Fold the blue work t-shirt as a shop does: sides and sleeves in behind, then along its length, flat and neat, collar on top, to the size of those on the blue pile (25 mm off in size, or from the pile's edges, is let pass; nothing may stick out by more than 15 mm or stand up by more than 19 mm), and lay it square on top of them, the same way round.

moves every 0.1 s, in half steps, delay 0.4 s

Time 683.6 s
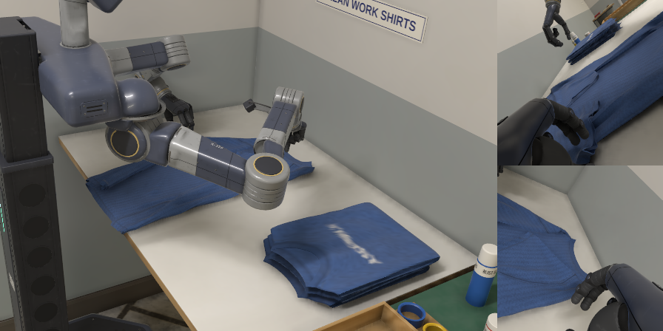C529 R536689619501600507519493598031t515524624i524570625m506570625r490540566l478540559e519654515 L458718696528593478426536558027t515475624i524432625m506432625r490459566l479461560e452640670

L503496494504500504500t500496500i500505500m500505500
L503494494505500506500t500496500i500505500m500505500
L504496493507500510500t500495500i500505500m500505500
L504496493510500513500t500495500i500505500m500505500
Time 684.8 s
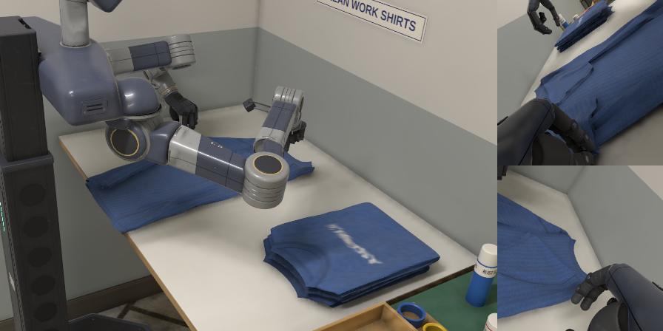C529 R536689619501600506519493598031t515524624i524570625m506570625r490540566l478540559e519654515 L460717695516598487423520560000t515461625i524450626m507449627r490459566l479461560e457636660

L499494499t505459476i494519491m497522486
L500488500499500499500i494518491r500500497l501500497
L501484501497500497500r500500497l501499497
L503482503497498497500
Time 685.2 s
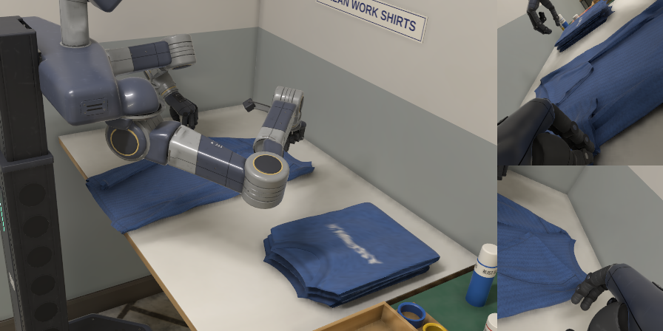C529 R536689619501600506519493598031t515524624i524570625m506570625r490540566l478540559e519654515 L461717695516598487423520560000t516458625i524452625m506450627r490460565l479461559e458636660

L503482503499498496500r499500497l500500498e494486508
L501480501497500494500t505463478r499500497l500500498
L501480501496500496500l500500498
L503482500497498497500r500499498l500499498
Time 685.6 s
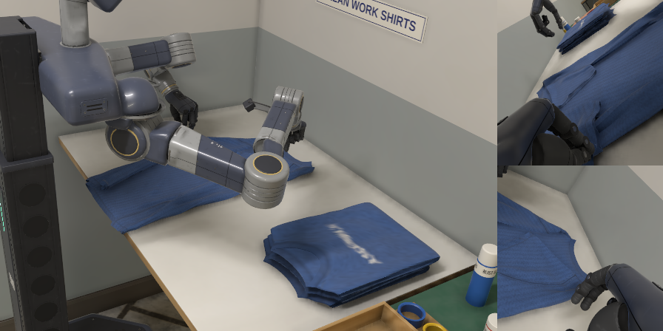C529 R536689619501600506519493598031t515524624i524570625m506570625r490540566l478540559e519654515 L461715695517598486423522560000t515456624i524454624m506450626r491460561l479460555e457635660

L501484501497498497500r500499498
L501486501l500499499
L500492500499500499500r500499499l500499499
hold
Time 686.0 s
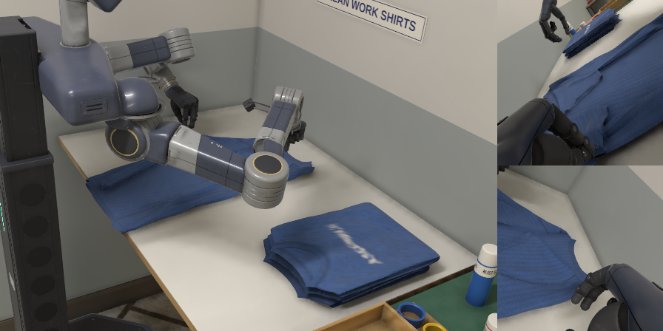C529 R536689619501600506519493598031t515524624i524570625m506570625r490540566l478540559e519654515 L462711695520597484423526559000t515455624i524454624m506451626r490460558l479460553e456632662

Lr500498499
hold
hold
Lt505464479
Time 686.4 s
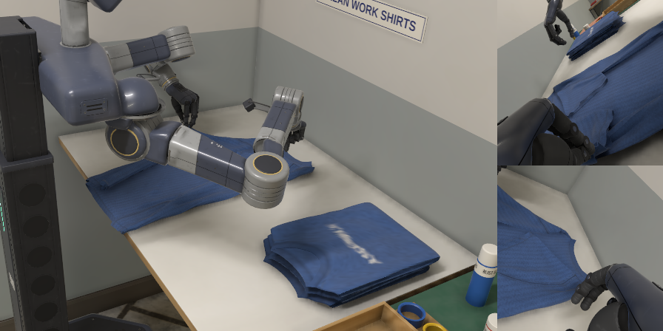C529 R536689619501600506519493598031t515524624i524570625m506570625r490540566l478540559e519654515 L463708695522596483423527558000t515455624i524454624m506451626r490458557l478459551e456631662

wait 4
L501498501
L504496502500500497500
L506494503499500496500
L507494504497500497500
L507494504497500497500
L510494505496498496500
L510492505497498494500
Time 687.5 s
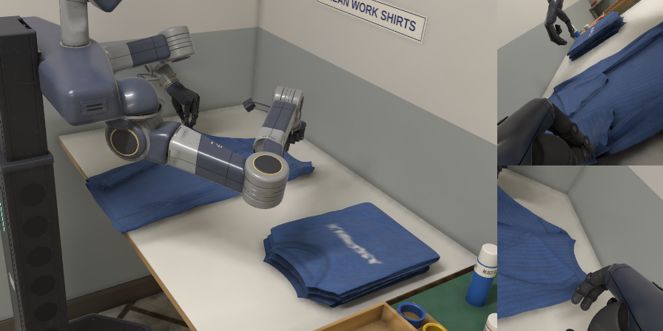C529 R536689619501600506519493598031t515524624i524570625m506570625r490540566l478540559e519654515 L463708696522596483423528558000t515454624i524454624m506451626r490457556l478458551e456631662

L510492505499500496500
L510492505497500497500
L508494503496498496500
L508494503
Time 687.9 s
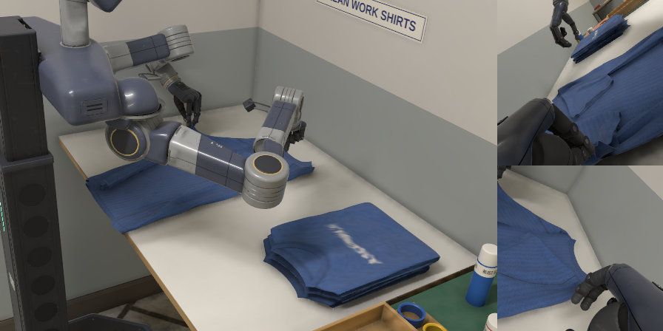C529 R536689619501600506519493598031t515524624i524570625m506570625r490540566l478540559e519654515 L465707697525595481424531557000t515454624i524454624m506451626r490457556l478458551e455631663

L508494503499500496500
L506494503499500496500
L504496502
L503496500499500499500
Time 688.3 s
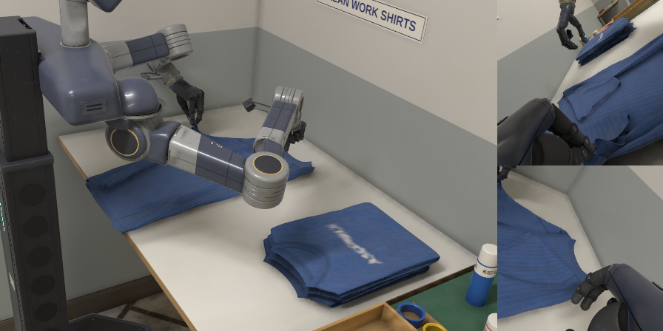C529 R536689619501600506519493598031t515524624i524570625m506570625r490540566l478540559e519654515 L468706698528594479424535556000t515454624i524454624m506451626r490457556l478458551e454630665

L500498500e496496507
hold
hold
hold
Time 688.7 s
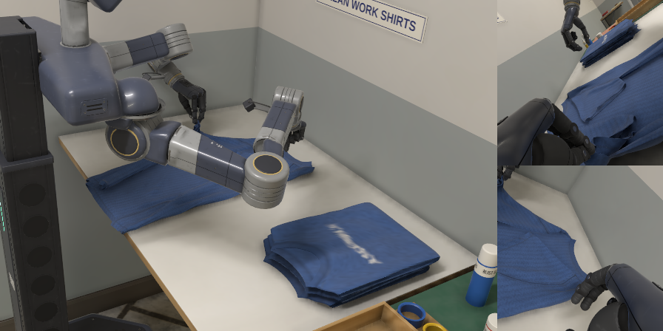C529 R536689619501600506519493598031t515524624i524570625m506570625r490540566l478540559e519654515 L470705699530593478425537555000t515454624i524454624m506451626r490457556l478458551e454630665

R487500507503498500500t500498500i500502500m500501500
R477500513503494500500
R471500519503492500500m500501500
R468500522503492500500
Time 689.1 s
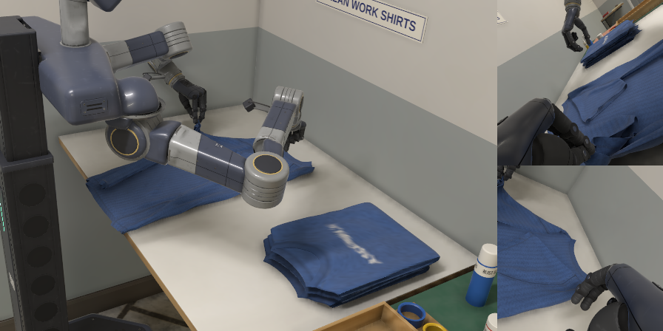C529 R536689619501600506519493598031t515524624i524570625m506570625r490540566l478540559e518654515 L470705699530593478425537555000t515454624i524454624m506451626r490457556l478458551e453630666

R464502523503492500500
R462504524503492500500
R461504526504490499500e505502520
R461506529504490499500e505504520
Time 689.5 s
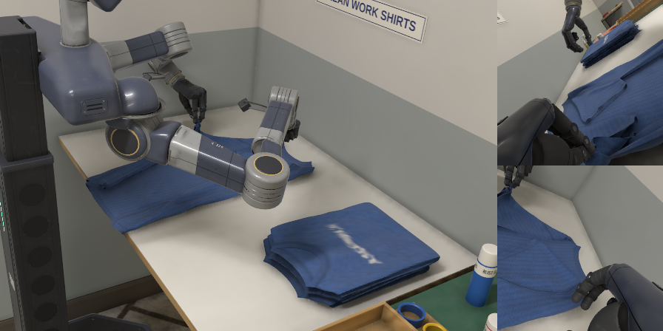C529 R531689623501600508515492599034t515522624i524572625m506571625r490540566l478540559e519655516 L470705699530593478425537555000t515454624i524454624m506451626r490457556l478458551e453630666

R457506530504488499500e505508526
R455508531503488500500e505512528
R455510534506488500500e505510531
R455512534506488500500
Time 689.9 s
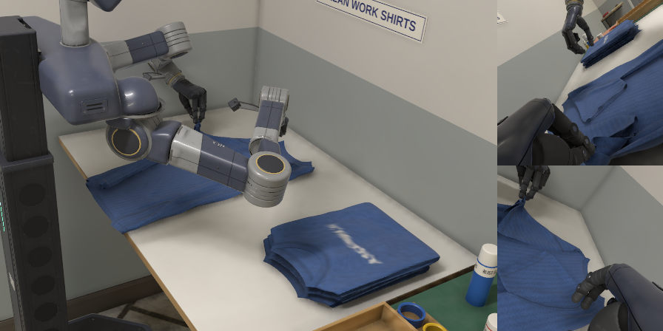C529 R523690628501599511508489599034t515522624i524572625m506571625r490540566l478540559e520656520 L470705699530593478425537555000t515454624i524454624m506451626r490457556l478458551e453630666

R455512534504488499500
R454510535506488500500
R455512537506488500500
R455514537503490500500e502508540
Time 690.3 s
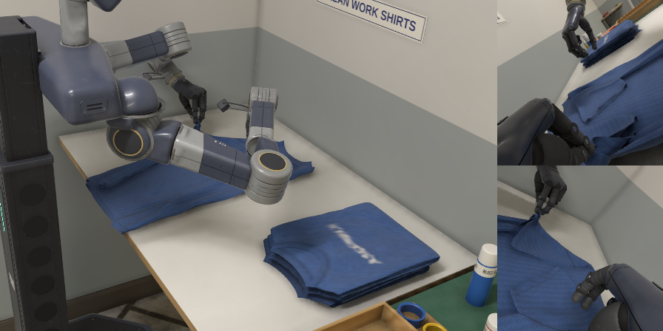C529 R514692636499599514499486599034t515522624i524572625m506571625r490540566l478540559e521658526 L470705699530593478425537555000t515454624i524454624m506451626r490457556l478458551e453630666

R454516538503492500500e502506540
R454518538503492500500e500508541
R454520538503492500500
R456520538503494500500
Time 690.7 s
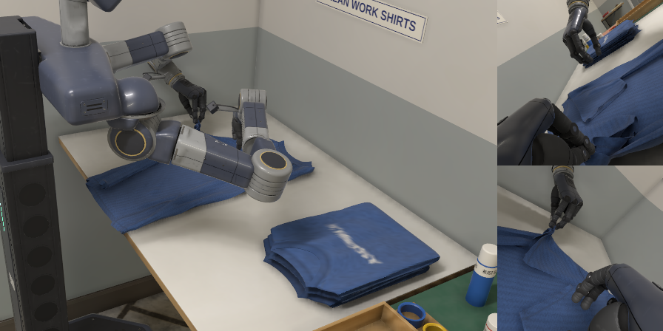C529 R504695644498599517490483598034t515522624i524572625m506571625r490540566l478540559e521661533 L470705699530593478425537555000t515454624i524454624m506451626r490457556l478458551e453630666

R458524537504494502500
R458526534504494502500
R462526533504494499500
R465526530504494499500e492508535
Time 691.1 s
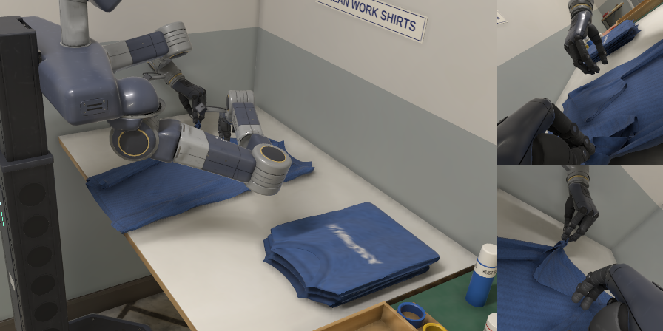C529 R494699653497598518484481597034t515522624i524572625m506571625r490540566l478540559e521662542 L470705699530593478425537555000t515454624i524454624m506451626r490457556l478458551e453630666

R468526527503494500500e492508532
R474526525503494500500
R478528523500496500500
R485530522
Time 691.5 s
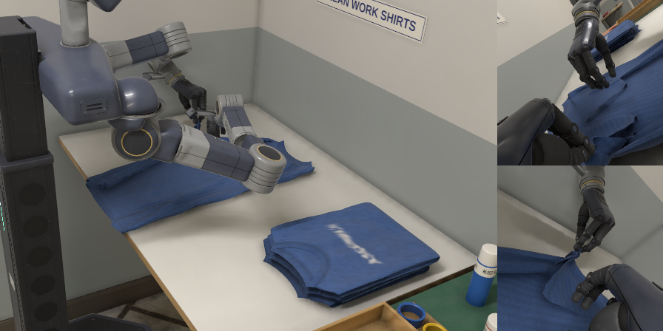C529 R486705661496598521480479596034t515522624i524572625m506571625r490540566l478540559e519666551 L470705699530593478425537555000t515454624i524454624m506451626r490457556l478458551e453630666

R489532521497500500500
R492532518
R494528514499500499500
R494524508
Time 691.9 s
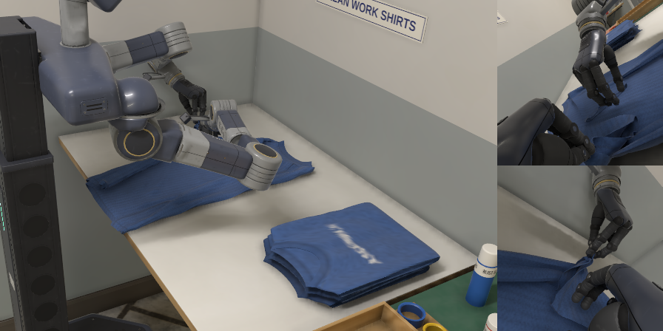C529 R480712667495598521477479595034t515522624i524572625m506571625r490540566l478540559e517669557 L470705699530593478425537555000t515454624i524454624m506451626r490457556l478458551e453630666

R496514504
hold
hold
hold
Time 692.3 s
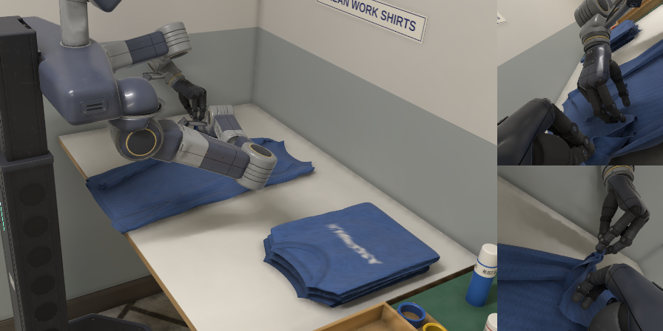C529 R479718671495598519476480595034t515522624i524572625m506571625r490540566l478540559e514671562 L470705699530593478425537555000t515454624i524454624m506451626r490457556l478458551e453630666

hold
hold
R499498496
hold
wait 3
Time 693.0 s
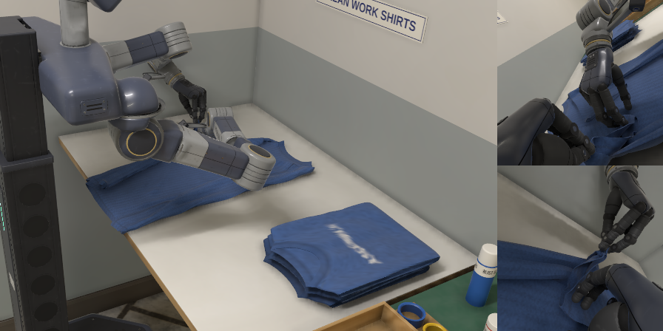C529 R479720671495598519476480595034t515522624i524572625m506571625r490540566l478540559e513672563 L470705699530593478425537555000t515454624i524454624m506451626r490457556l478458551e453630666

R500500503490500498500t500504500i500496500m500495500
R498500510482500495500
R497498511487500495500m500495500
R497498506t500503500i500496500m500495500
R498498504m500495500e500492506
R497498503503500500500t500503500i500496500m500495500
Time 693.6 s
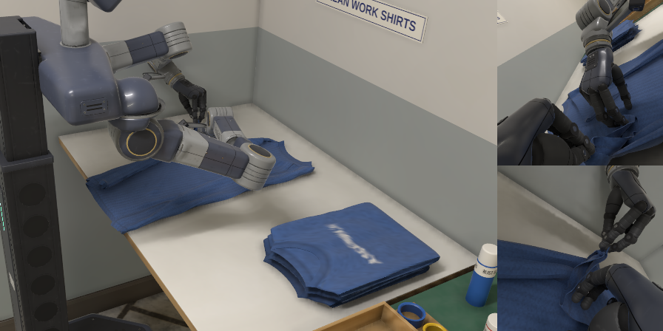C529 R479720671496599516476483596033t515523624i524571625m506570625r490540566l478540559e513671564 L470705699530593478425537555000t515454624i524454624m506451626r490457556l478458551e453630666

R497498503504500502500t500503500i500496500m500495500
R497500503i500496500m500495500
R500500503504500502500t500503500i500496500m500495500
R498500504506500500500t500503500i500496500m500495500
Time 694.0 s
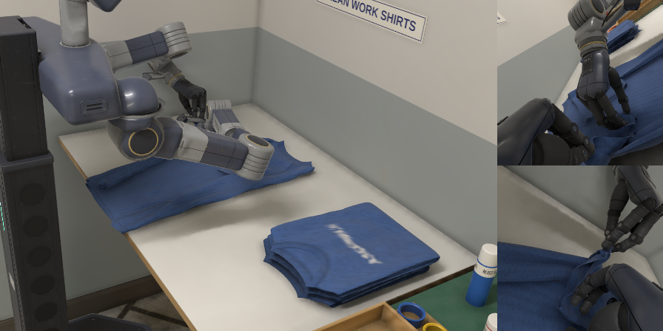C529 R478720673498599511476489597023t515527624i524566625m506563625r490540566l478540559e513668569 L470705699530593478425537555000t515454624i524454624m506451626r490457556l478458551e453630666

R499498501507500502500t500503500i500496500m500495500
R499498501507500502500t500503500i500496500m500495500
R499498501507500502500t500504500i500496500m500495500
R497500500506500500500i500496500m500495500
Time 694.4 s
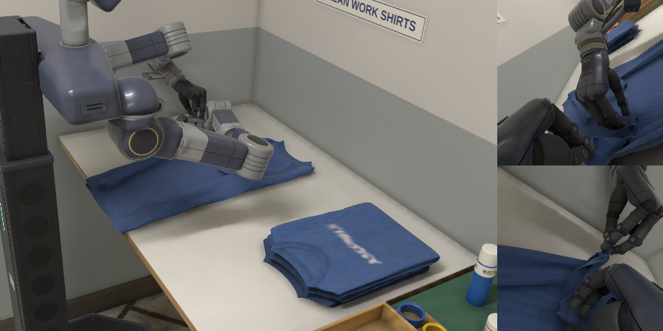C529 R478720674496599513476487596014t515530624i524561625m506557625r490540566l478540559e512669569 L470705699530593478425537555000t515454624i524454624m506451626r490457556l478458551e453630666

Rt500504500i500495500m500495499
R497498497501500501500t500504500i499495500
Rt499504500i499495500m500498500
Rt499505500i500495499
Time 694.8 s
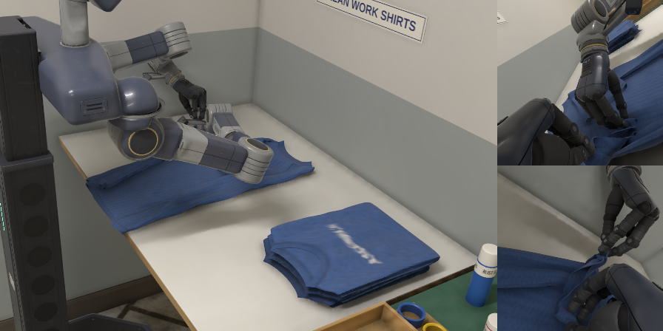C529 R478720675495598518476482595006t515533624i524556625m506552626r490540566l478540559e512671568 L470705699530593478425537555000t515454624i524454624m506451626r490457556l478458551e453630666

R500496497503500500500t500506500i500495499
R500492497506500500500t500507500
R502488496507500502500t500508499
R504486496507500502500t501517494i497493498m499491495r500501499
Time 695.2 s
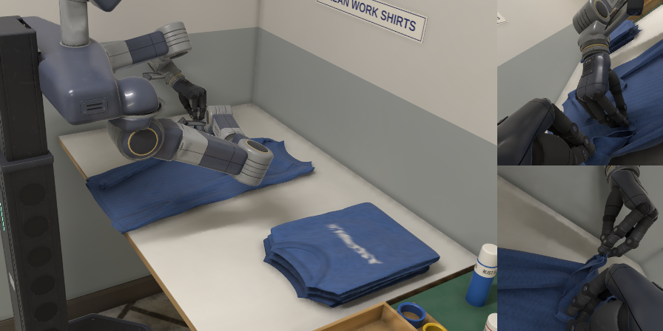C529 R478720676495598519476480595000t515536625i524551626m506548626r490540566l478540559e512672567 L470705699530593478425537555000t515454624i524454624m506451626r490457556l478458551e453630666

R504484496507500502500t503532485i495486494m498484490r500500497l501500498
R503482494507500502500t505542476i493481490m497479485
R504480493507500502500i495481490m497479486r500500497l501500497
R507480493507500502500t506540477r500500497
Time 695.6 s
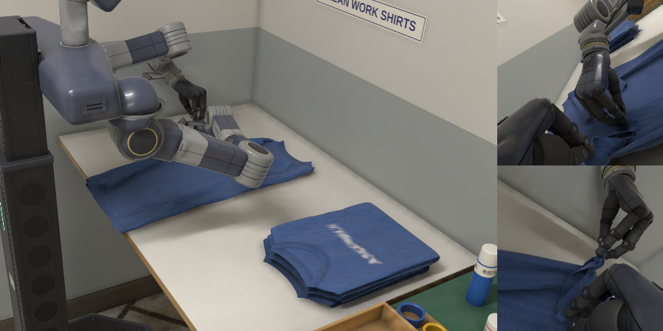C529 R478719675494597522477477594000t516538626i525549625m507550627r490540566l478540559e512672566 L470705699530593478425537555000t515454624i524454624m506451626r490457556l478458551e453630666

R509482492507500502500i496485492l500500498
R509482492507500502500r500500497l500500498
R507484493506500500500t506538478l500500498e505496490
R506486495504500502500r500500497l500501498e506492492
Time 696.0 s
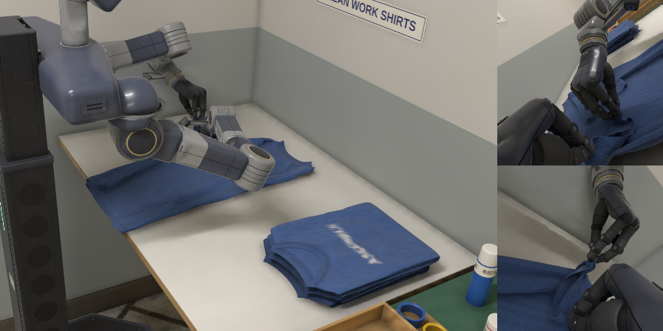C529 R479715675493596527477472593000t515541625i521544624m506549626r491540563l479540557e513673563 L470705699530593478425537555000t515454624i524454624m506451626r490457556l478458551e453630666

Rl500501498e502498496
Rt506536479r499501498l500501498
Rm498484489l500501498
hold
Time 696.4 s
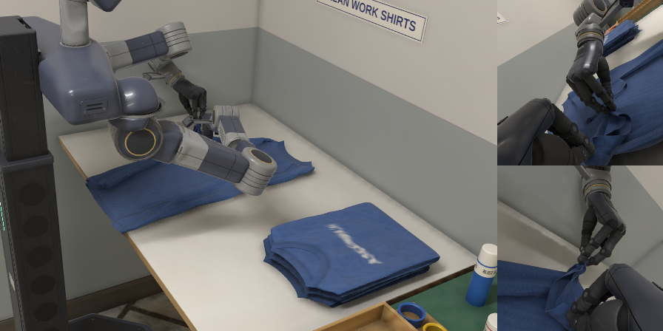C529 R481711674492594532477467592000t514542624i523545624m506549627r491540560l479540554e514673559 L470705699530593478425537555000t515454624i524454624m506451626r490457556l478458551e453630666

Rt501496501i501503501m501504501r500502499
R500498497i501505501m501506501r500501503l501499503
Rr500500505l501498505
Rt501515494i497493496m499496496
Rt503525487i495486494m498490493r500501498l500501498
